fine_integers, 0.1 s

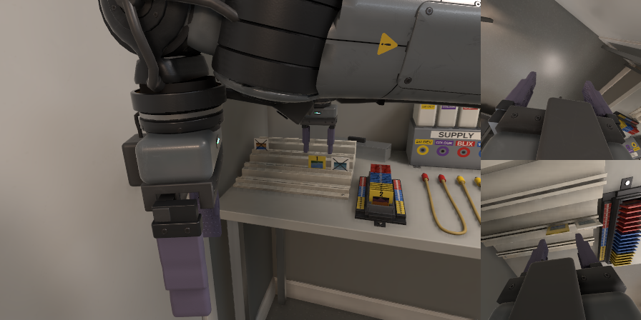R 298 -431 109, 0 0 -100, -93 36 0, 57. L 539 199 221, 0 0 -100, 0 -100 0, 94. Base. Camera 487 438 397, 4 -94 -34, -100 -2 -6
29793,-43118,10851,-17811,25858,34,5652,53876,19861,22068,31411,0,2,9400,0,0,0

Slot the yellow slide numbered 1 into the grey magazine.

30042,-43621,9951,-17807,25849,-22,5652,53879,19908,22097,31416,0,0,9400,0,1,0
